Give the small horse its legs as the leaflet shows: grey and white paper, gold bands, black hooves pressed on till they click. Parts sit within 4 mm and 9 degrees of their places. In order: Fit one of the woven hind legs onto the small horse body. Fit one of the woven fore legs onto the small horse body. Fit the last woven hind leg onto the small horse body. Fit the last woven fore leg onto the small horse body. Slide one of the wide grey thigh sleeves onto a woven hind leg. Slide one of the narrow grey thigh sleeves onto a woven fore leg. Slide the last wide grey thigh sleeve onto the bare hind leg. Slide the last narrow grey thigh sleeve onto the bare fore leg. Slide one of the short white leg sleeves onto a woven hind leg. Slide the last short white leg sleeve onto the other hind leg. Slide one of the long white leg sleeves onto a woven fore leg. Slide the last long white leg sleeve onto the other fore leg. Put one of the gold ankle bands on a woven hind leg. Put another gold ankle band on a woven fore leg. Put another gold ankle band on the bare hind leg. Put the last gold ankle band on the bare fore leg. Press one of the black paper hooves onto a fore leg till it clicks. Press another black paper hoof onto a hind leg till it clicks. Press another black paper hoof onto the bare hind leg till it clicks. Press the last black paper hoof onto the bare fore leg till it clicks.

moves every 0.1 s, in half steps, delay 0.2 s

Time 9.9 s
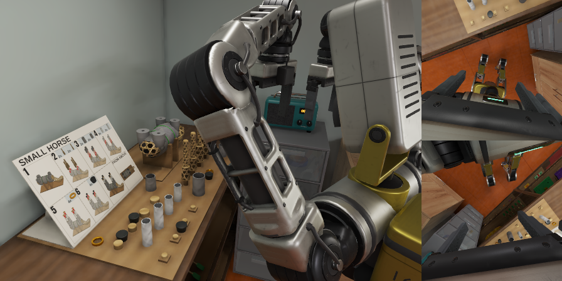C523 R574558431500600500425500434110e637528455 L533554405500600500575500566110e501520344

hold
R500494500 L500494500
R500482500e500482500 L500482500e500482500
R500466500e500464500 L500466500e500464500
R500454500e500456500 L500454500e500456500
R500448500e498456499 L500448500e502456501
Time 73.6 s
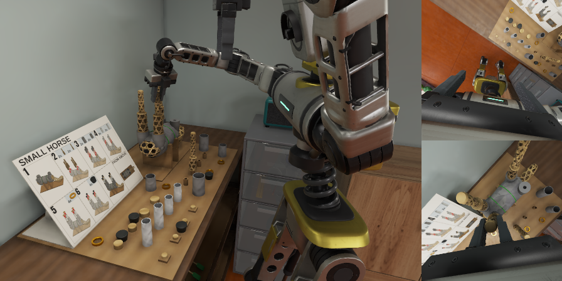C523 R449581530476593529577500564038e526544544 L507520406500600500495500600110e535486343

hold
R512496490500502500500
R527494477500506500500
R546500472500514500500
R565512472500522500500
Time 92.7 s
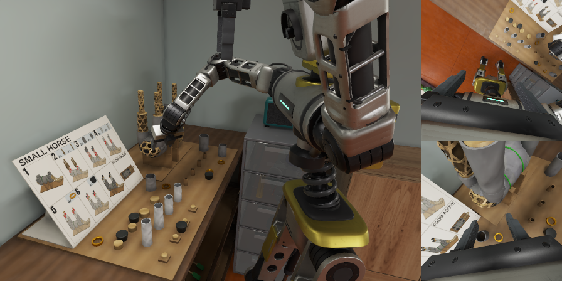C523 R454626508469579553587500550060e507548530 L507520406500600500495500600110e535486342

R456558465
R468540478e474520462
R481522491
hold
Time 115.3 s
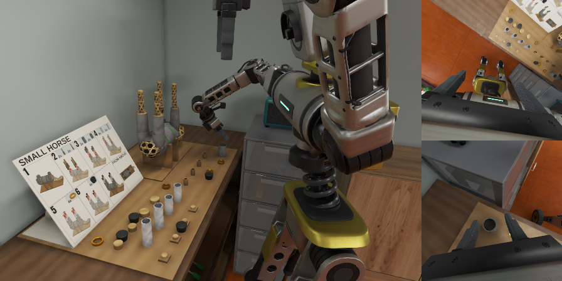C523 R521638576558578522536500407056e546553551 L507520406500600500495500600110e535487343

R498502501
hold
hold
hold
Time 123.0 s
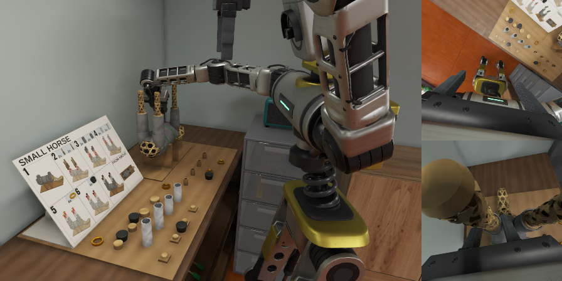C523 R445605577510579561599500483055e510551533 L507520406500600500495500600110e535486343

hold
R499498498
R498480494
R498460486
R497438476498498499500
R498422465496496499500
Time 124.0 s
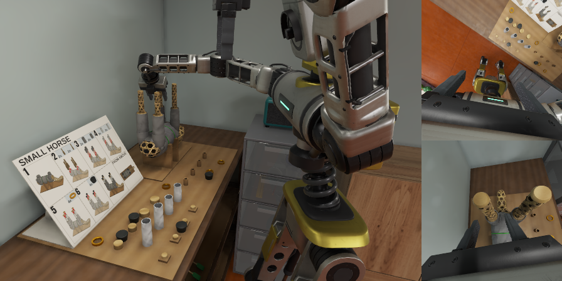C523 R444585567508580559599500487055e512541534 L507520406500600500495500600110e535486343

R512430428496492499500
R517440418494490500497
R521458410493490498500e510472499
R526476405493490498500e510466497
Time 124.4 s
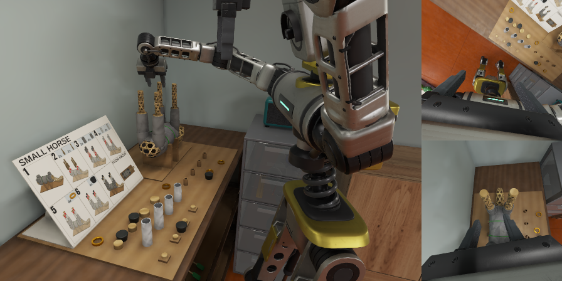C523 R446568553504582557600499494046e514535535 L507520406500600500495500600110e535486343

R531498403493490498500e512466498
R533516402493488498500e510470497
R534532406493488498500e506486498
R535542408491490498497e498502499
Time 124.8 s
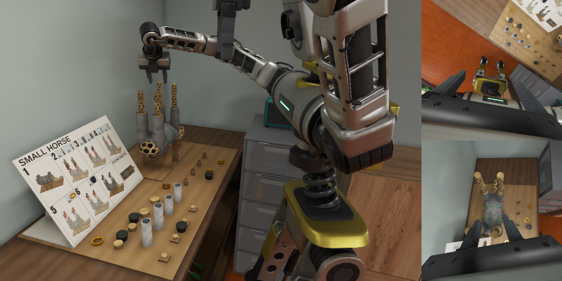C523 R452564532500585553600498503047e516528535 L507520406500600500495500600110e535486343

R534554412491490498497e493510498
R534562417491488498500
R533570423491488498500
R531574428491490498500
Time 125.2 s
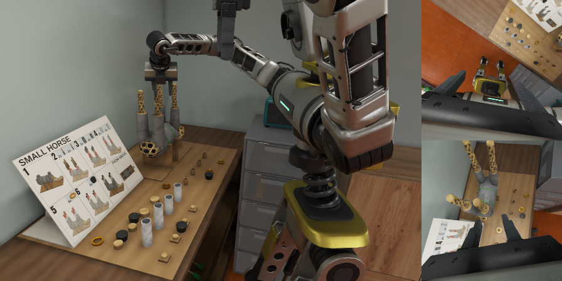C523 R460574512496587549599498512044e515529534 L507520406500600500495500600110e535486343

R530580433493490498500
R527582438494488500500
R525586443494488500500
R524588449493490498500e474526483
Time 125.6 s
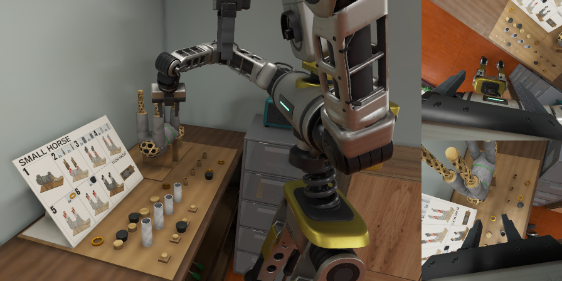C523 R466590497492589544598498521044e511534532 L507520406500600500495500600110e535486343

R522592456493490498500e476526484
R518596461494490500500
R515600466494492500500
R511598474494492500500
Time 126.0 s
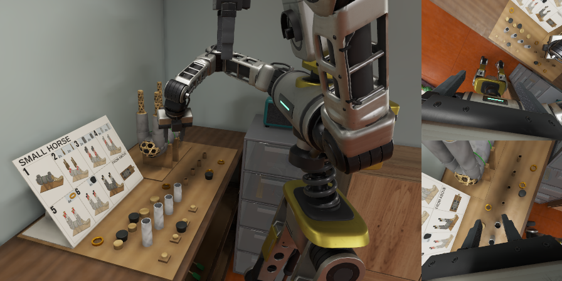C523 R471610486489591540596499528044e505541528 L507520406500600500495500600110e535486343

R507594481496494499500
R505584488496496501500e487540483
R503562495e493526490
R502540499498498501500e496518493
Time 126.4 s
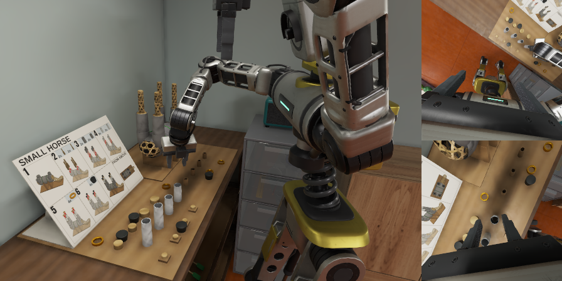C523 R473631481488592536594499533044e501551523 L507520406500600500495500600110e535486343

R500520500
R500506500
R500498500500500500500
hold
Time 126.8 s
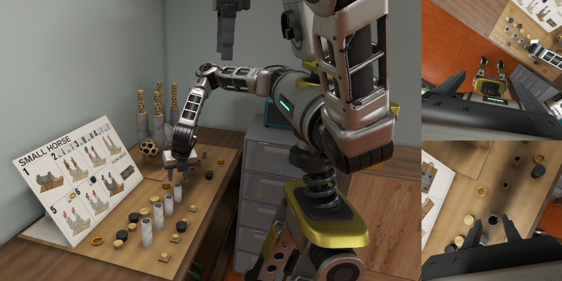C523 R474639481487593535594500534044e500554522 L507520406500600500495500600110e535486343

hold
R500520500500500500497
R500542500
R500552500500500500497
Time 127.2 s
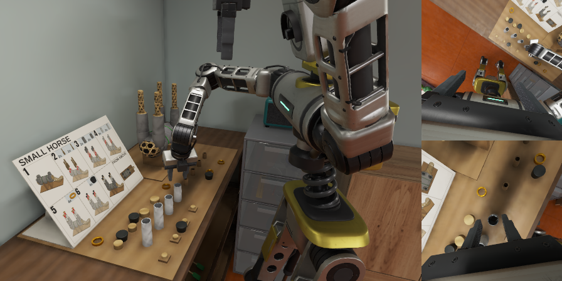C523 R474640481487593535594500534041e500554522 L507520406500600500495500600110e535486343

R498548501
R500538500500500500497
R500526500
R501512502
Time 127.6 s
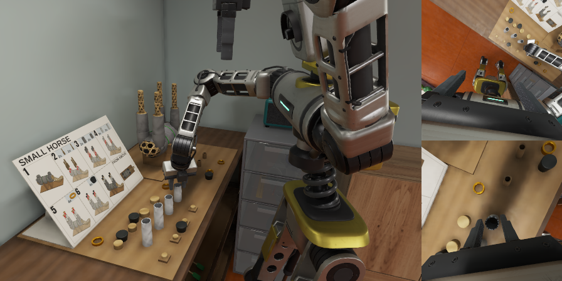C523 R474650481487593535594500534035e499560520 L507520406500600500495500600110e535486343

hold
R500500500
R500500500500500500497
hold
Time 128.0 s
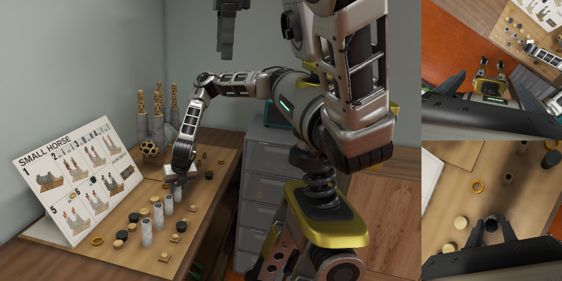C523 R474652481487593535594500534035e499561519 L507520406500600500495500600110e535486343

R500500500500500500497
hold
R500500500500500500497
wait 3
R500482500
R500462500e500472506
R492446502
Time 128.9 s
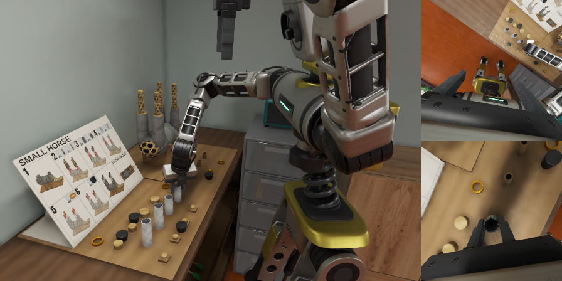C523 R474652481487593535594500534029e499561520 L507520406500600500495500600110e535486343

R485440505
R473426508
R462416513
R455410518
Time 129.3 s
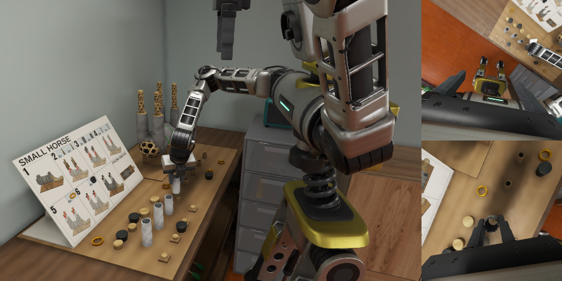C523 R471640482487593535594500534029e500553523 L507520406500600500495500600110e535486343

R454410522
R455410524e511458509
R454412528e510456505
R453412531
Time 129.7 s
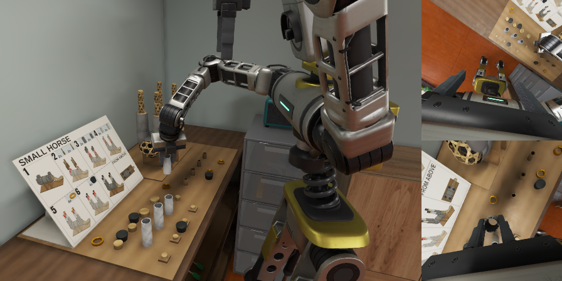C523 R462620486487593535594500534029e503543526 L507520406500600500495500600110e535486343

R456412534
R457412536
R456414540
R457416544
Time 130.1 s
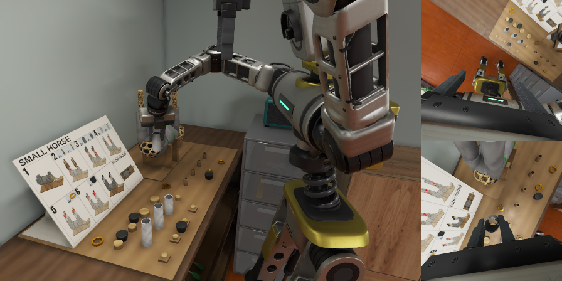C523 R452600493487593535594500534029e506536528 L507520406500600500495500600110e535486343

R460418548
R461420551
R463422557
R465424563
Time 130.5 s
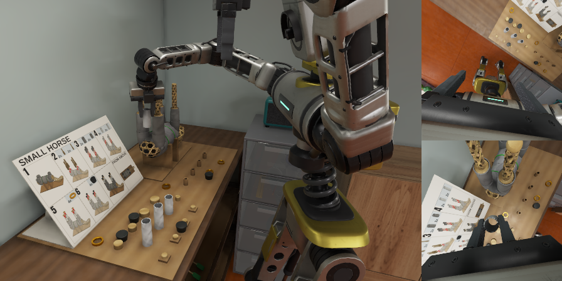C523 R443582503488593535594500534029e507531527 L507520406500600500495500600110e535486343

R468428568
R472434573e504478493
R475442578e502478491
R482458579
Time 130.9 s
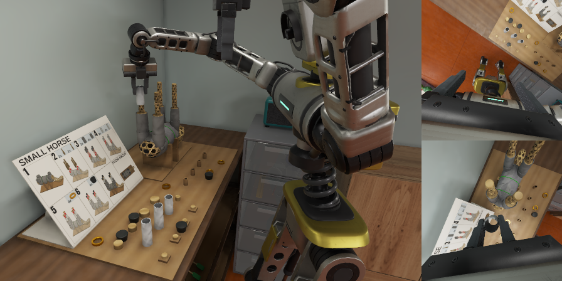C523 R435565517488593534594500534029e508526526 L507520406500600500495500600110e535486343

R488478570
R494498550
R498510528
R500508513
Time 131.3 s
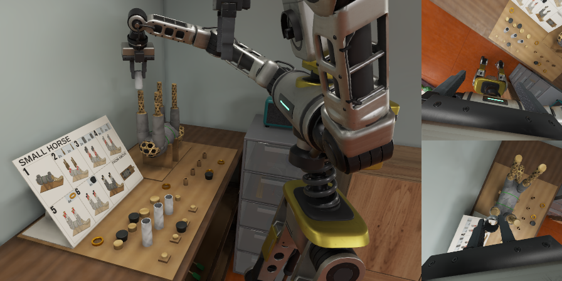C523 R432558533487593534594500534029e508525525 L507520406500600500495500600110e535486343

hold
hold
hold
hold
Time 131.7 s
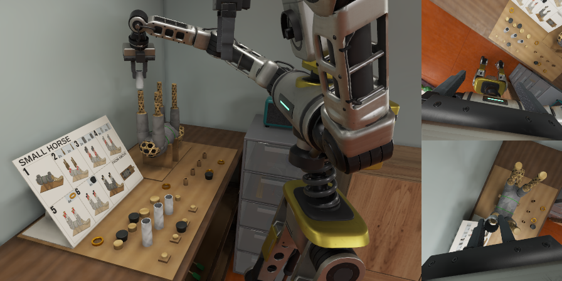C523 R432559535487593535594500534029e508525526 L507520406500600500495500600110e535486343

R501510498
R501518498502500499500
R499524498
R500526500
R500530500
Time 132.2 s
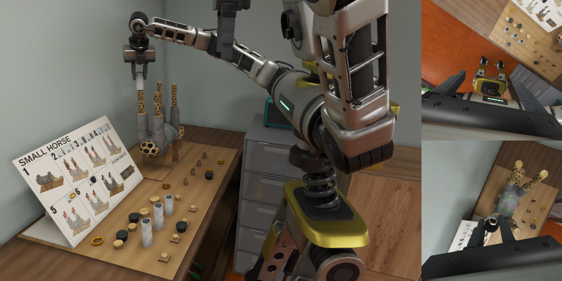C523 R432561535487593536594500534029e509527527 L507520406500600500495500600110e535486343

R500534500
R500544500
R500556500
R500562500
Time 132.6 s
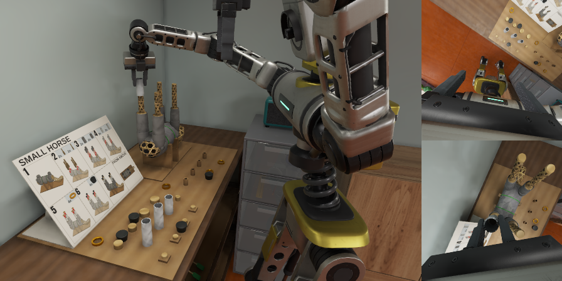C523 R432569535487593536594500534029e509530529 L507520406500600500495500600110e535486343

R500560500
R500548500
R500532500
R500516500
